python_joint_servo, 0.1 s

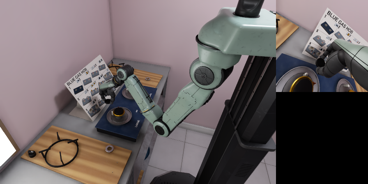R joints 32 15 118 7 -96 -7, 556 -250 146, 1 1 -100, 93 -38 0, 20, tips 20 30 148, 20 85 149, 8 54 76, -13 52 67. Torso joints 641. Base. Camera 255 570 865, 11 -79 -61, -99 -15 1
arm.servo_j([0.565, 0.262, 2.055, 0.116, -1.678, -0.123])
arm.gripper.move(0.020)
arm.move_thumb(0.020, 0.030, 0.148)
arm.move_index(0.020, 0.085, 0.149)
arm.move_middle(0.008, 0.054, 0.076)
arm.move_ring(-0.013, 0.052, 0.067)
torso.move(0.641)
base.move(0.000, 0.000, 0.000)

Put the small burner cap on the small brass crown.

arm.servo_j([0.667, 0.256, 2.069, 0.127, -1.696, -0.152])
arm.gripper.move(0.005)
arm.move_thumb(0.021, 0.046, 0.145)
arm.move_index(0.022, 0.068, 0.146)
arm.move_middle(0.008, 0.053, 0.076)
